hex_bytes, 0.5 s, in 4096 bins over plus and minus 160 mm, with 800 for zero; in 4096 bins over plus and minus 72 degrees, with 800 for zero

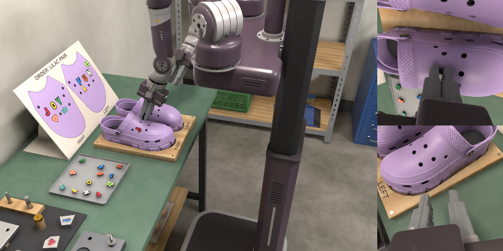R -73 762 1374, -47 70 -53, -79 -7 61, 24. L -166 781 1161, -35 94 1, 86 33 -40, 6. Base. Camera 903, -1 58 81, 100 1 0

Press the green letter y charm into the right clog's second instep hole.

800800800800800800BE98337F282879C77781BEA9800800800
